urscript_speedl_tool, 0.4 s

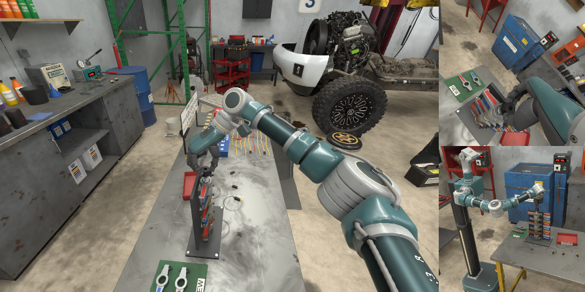R -47 382 454, -1 100 0, -97 -1 -24, 20, tips 15 23 124, 24 57 125, 6 59 125, -10 43 56, -22 42 51. Base. Camera 1508, 0 55 84, 100 0 0

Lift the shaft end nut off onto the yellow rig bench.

speedl(in_tool([0.000, 0.000, -0.002, 0.00, 0.00, 0.00]), a=5)
rq_move(241)
set_thumb([0.000, 0.000, 0.000])
set_index([0.000, 0.002, 0.003])
set_middle([0.000, 0.000, 0.000])
set_ring([0.000, 0.000, 0.000])
set_little([0.000, 0.000, 0.000])
set_base([0.000, 0.000, 0.000])
